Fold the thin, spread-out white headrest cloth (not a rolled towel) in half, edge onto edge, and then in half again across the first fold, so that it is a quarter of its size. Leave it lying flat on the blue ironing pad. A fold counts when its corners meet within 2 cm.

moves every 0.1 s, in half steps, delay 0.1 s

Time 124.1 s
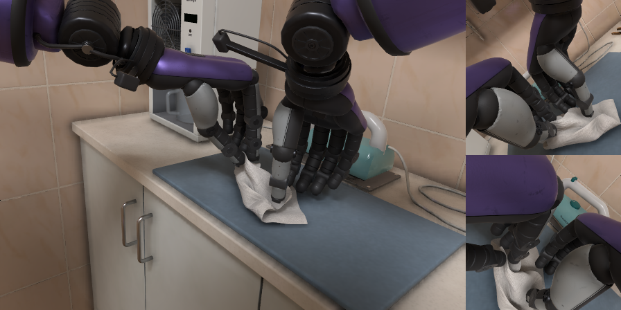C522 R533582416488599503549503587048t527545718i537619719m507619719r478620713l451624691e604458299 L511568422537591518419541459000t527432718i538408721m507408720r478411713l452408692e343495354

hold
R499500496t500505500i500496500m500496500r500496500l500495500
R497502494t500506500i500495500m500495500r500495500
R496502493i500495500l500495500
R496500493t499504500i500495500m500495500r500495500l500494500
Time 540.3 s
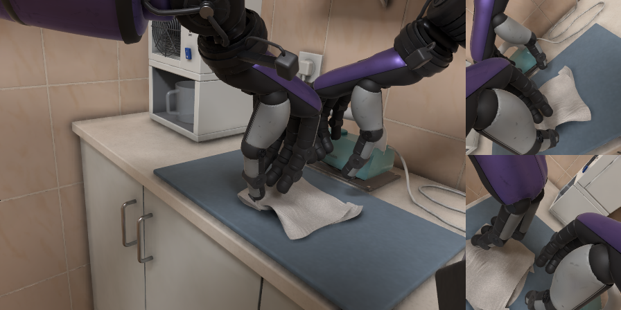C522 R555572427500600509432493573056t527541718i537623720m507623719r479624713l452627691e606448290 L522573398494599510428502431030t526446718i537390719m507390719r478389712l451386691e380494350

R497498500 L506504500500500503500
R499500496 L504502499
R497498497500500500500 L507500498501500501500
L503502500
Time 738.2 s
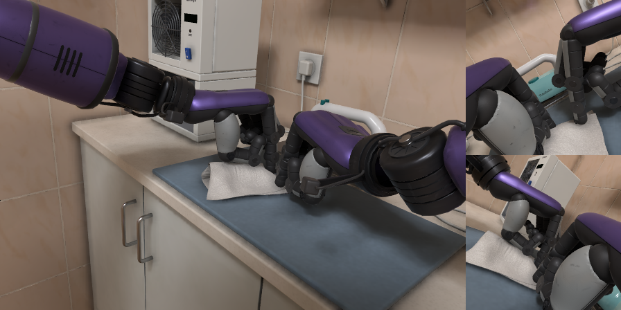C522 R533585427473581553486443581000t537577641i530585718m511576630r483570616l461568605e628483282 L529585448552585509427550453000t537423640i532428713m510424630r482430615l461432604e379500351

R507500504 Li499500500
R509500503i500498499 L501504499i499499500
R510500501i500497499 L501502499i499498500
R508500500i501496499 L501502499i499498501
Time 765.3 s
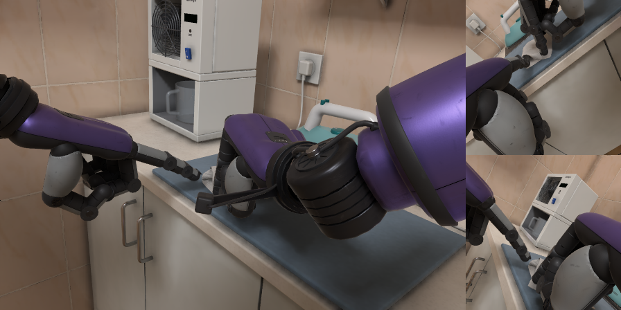C522 R502585411474580553487442581000t537577640i531581717m511576630r483570616l461568605e614475297 L453598400511599509423514438060t537423640i547249669m510424630r482430615l461432604e334449338

hold
hold
hold
hold
R500500497
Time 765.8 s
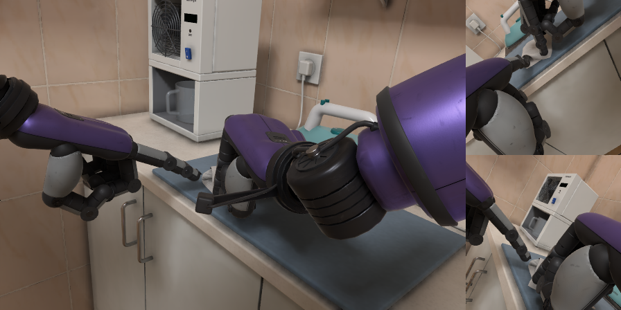C522 R502585411473580553487442581000t537577640i531581717m511576630r483570616l461568605e614475297 L453598400511599509423514438060t537423640i547249669m510424630r482430615l461432604e333449338

R500502497
hold
R499502499
Ri499503501
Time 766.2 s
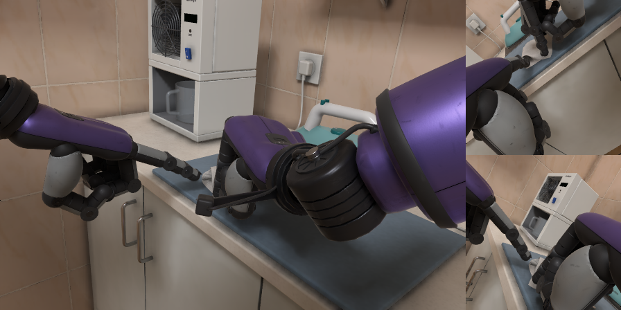C522 R502585411473580553487442581000t537577640i531581717m511576630r483570616l461568605e614476298 L453598400511599509423514438060t537423640i547249669m510424630r482430615l461432604e333449338

Ri499504501
Ri499504501
hold
Ri499505502
hold
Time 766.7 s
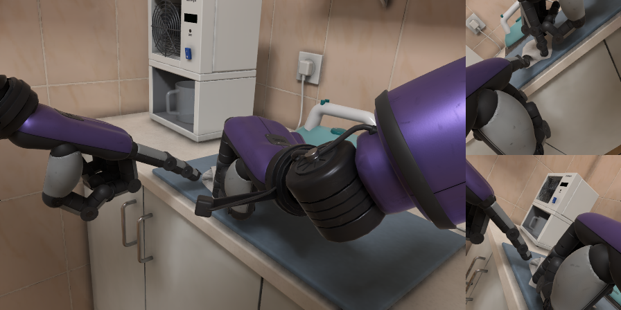C522 R502586411473580553487442581000t537577640i530582717m511576630r483570616l461568605e614476298 L453598400511599509423514438060t537423640i547249669m510424630r482430615l461432604e333449338

hold
Ri500501500
Ri500498499
hold
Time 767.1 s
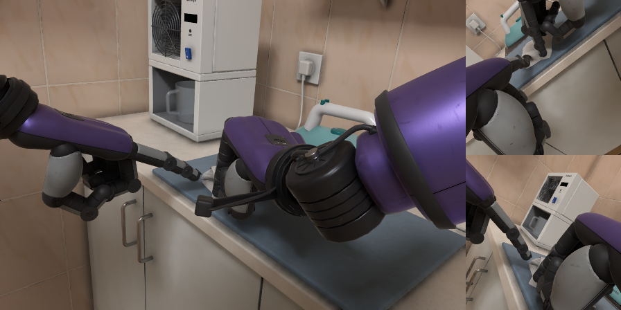C522 R502586411473580553487442581000t537577640i530586718m511576630r483570616l461568605e614476298 L453598400511599509423514438060t537423640i547249669m510424630r482430615l461432604e333449338

R500500497i500497499
Ri500497499
hold
Ri500499500
R500500497i500499500
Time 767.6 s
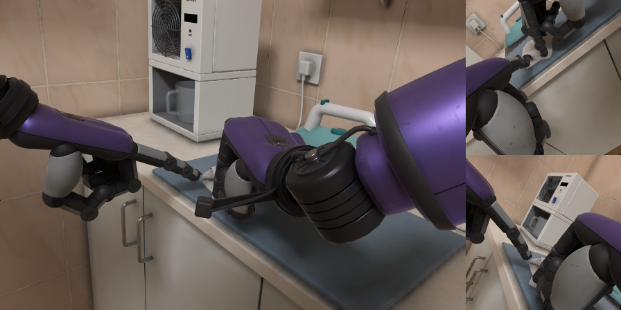C522 R502586411473580553487442581000t537577640i530583718m511576630r483570616l461568605e614476298 L453598400511599509423514438060t537423640i547249669m510424630r482430615l461432604e333449338

Ri500499500
Ri500501500
Ri500501500
hold
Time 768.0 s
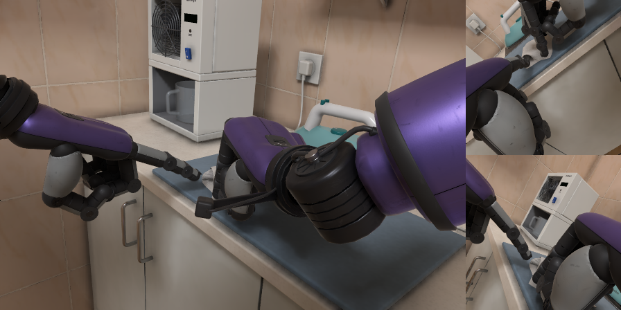C522 R502586411473580553487442580000t537577640i530582717m511576630r483570616l461568605e614476298 L453598400511599509423514438060t537423640i547249669m510424630r482430615l461432604e333449338

R500500500i499503501
R500500506
R500500508
R500500511
R499500513i499503501
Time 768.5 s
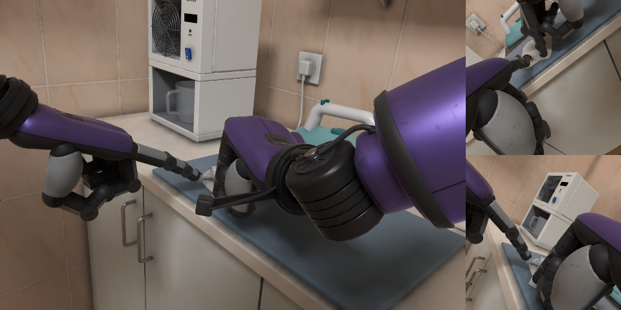C522 R502586413473580553487442581000t537577640i530582718m511576630r483570616l461568605e614476298 L453598400511599509423514438060t537423640i547249669m510424630r482430615l461432604e333449338

R499500513i499504501
R500500511
R500500511
R500500514
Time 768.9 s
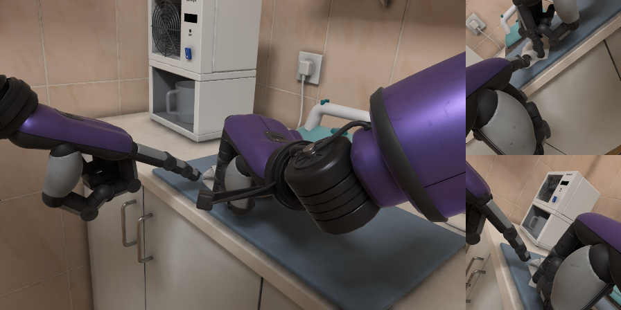C522 R502586415473580553487442581000t537577640i530582717m511576630r483570616l461568605e613476299 L453598400511599509423514438060t537423640i547249669m510424630r482430615l461432604e333449338

R500500514i499506502
R500500511
Ri499506502
hold
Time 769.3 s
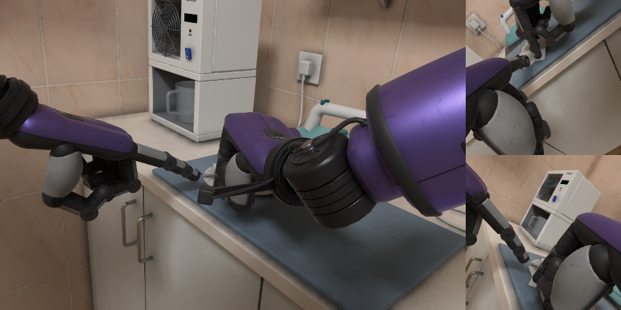C522 R502586418473581553487443581000t537577640i530585718m511576630r483570616l461568605e612476300 L453598400511599509423514438060t537423640i547249669m510424630r482430615l461432604e333449338

hold
Ri500501500
Ri500499500
R500500500
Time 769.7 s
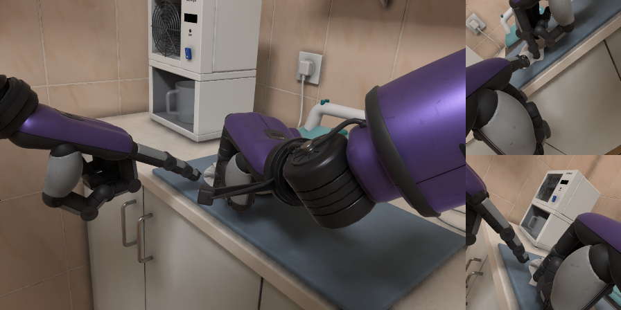C522 R502586418473580553487442581000t537577640i530587719m511576630r483570616l461568605e612477300 L453598400511599509423514438060t537423640i547249669m510424630r482430615l461432604e333449338

R500502497i500498500
R500502497
Ri500498499
Ri500497499
hold
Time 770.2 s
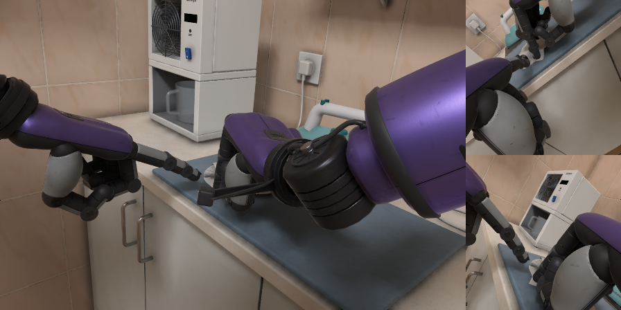C522 R502586418473580554487442580000t537577640i530585718m511576630r483570616l461568605e612477300 L453598400511599509423514438060t537423640i547249669m510424630r482430615l461432604e333449338

Ri500499500
hold
L500500500
L503502506e517522514
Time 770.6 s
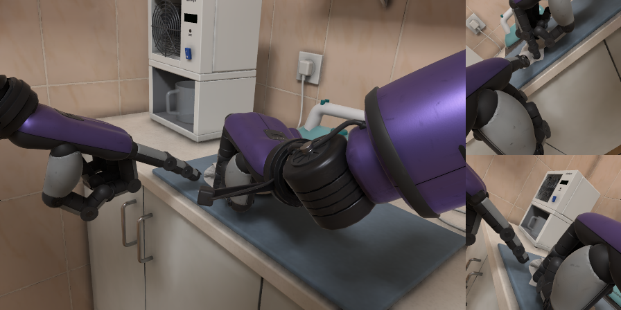C522 R502586419473580554487442580000t537577640i530585718m511576630r483570616l461568605e612477300 L453598400511599509423514438060t537423640i547249669m510424630r482430615l461432604e333449338

Ri500497499 L504506510e517526517
L506508514e519530518
Ri501496499 L509508517e519530518
L513508515e524530518
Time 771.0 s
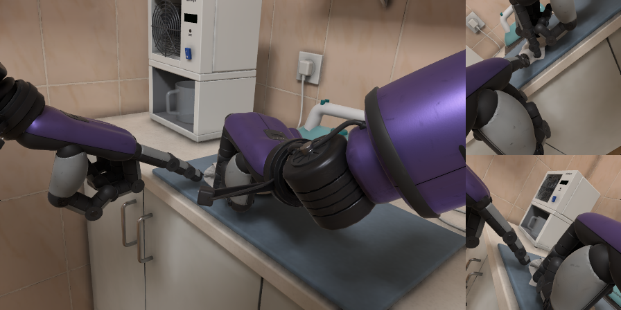C522 R502586419473580554487442580000t537577640i530585718m511576630r483570616l461568605e612477300 L455600403511599509423514438060t537423640i547249669m510424630r482430615l461432604e334451340

L516504515e521530518
L516502515e523528517
L517500514e523528517
Ri500498499 L516500512e524528515
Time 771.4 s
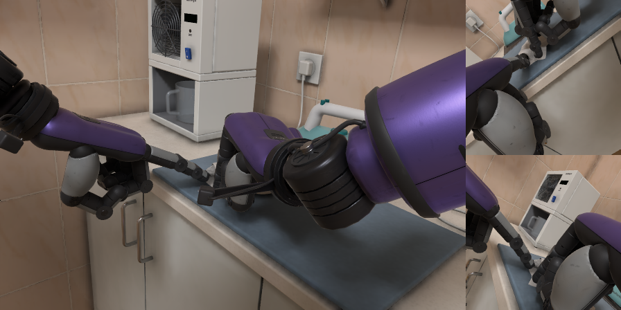C522 R502586419473580554487442580000t537577640i531583718m511576630r483570616l461568605e612477300 L458601407510599508423513438060t537423640i547249669m510424630r482430615l461432604e338453341

L519500512e524528515
L519500512e527528515
Ri499500500 L519496512e528524514
L517496514e530522512
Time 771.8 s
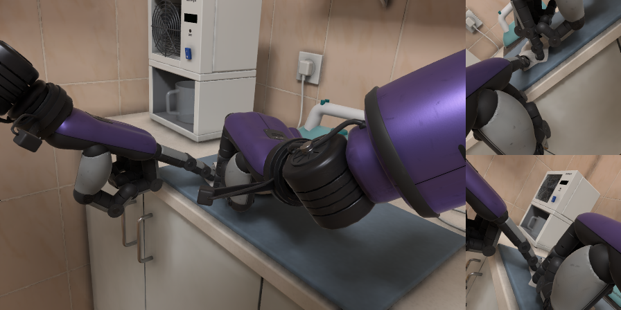C522 R502586419473580554487442580000t537577640i530582717m511576630r483570616l461568605e612477300 L462602410510599508423513438060t537423640i547249669m510424630r482430615l461432604e341455342

L513496515e527524512
Ri499500500 L503500517e523522511
L495498520e514522511
R500502497 L492496517e510520510
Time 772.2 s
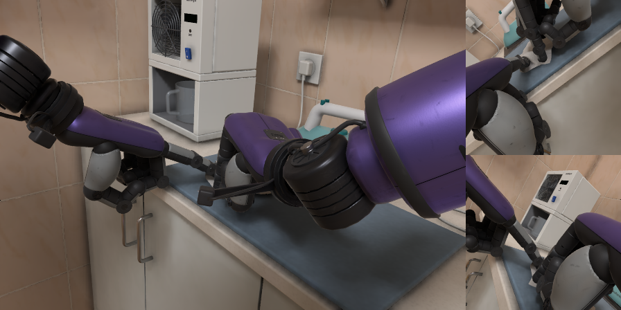C522 R502586419473580554487442580000t537577640i530583718m511576630r483570616l461568605e612477300 L464602414510599508423513438060t537423640i547249669m510424630r482430615l461432604e345456343

L490498513e511518508
Ri499500500 L492500509e513520510
L492500506e514518508
Ri500499500 Le521514507
